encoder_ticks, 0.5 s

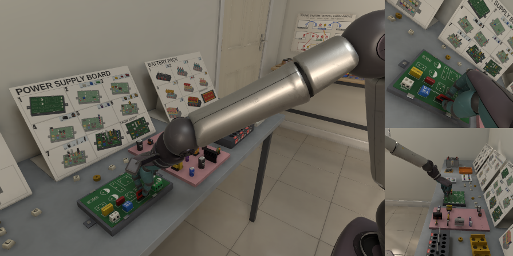R joints -17 27 16 95 -52 31 68, 583 238 827, 5 3 -100, 100 -1 5, 0, tips 15 40 124, 16 54 125, 7 45 63, -10 42 56, -22 42 51. Torso joints 483. Base. Camera 182 514 1251, 58 -68 -45, -76 -65 2
1859,2357,2227,3133,1460,2400,2825,0,15,40,124,16,54,125,7,45,63,-10,42,56,-22,42,51,483,0,0,2048

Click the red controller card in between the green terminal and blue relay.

1841,2366,2208,3140,1439,2393,2862,1,19,67,111,21,30,112,7,45,62,-11,43,56,-21,41,52,483,0,0,2048
